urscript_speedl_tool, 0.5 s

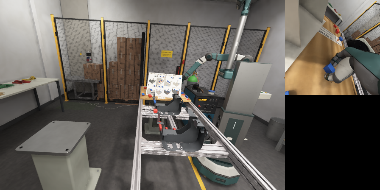R 485 485 1632, 2 100 4, -88 -1 48, 34, tips 15 22 124, 21 72 126, 4 72 126. Base. Camera 517, 2 34 94, 100 -5 0

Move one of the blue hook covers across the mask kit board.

speedl(in_tool([-0.002, 0.001, -0.001, -0.02, 0.26, 0.38]), a=5)
rq_move(164)
set_thumb([0.000, 0.000, 0.000])
set_index([0.000, 0.000, 0.000])
set_middle([0.000, 0.000, 0.000])
set_base([0.000, 0.000, 0.000])
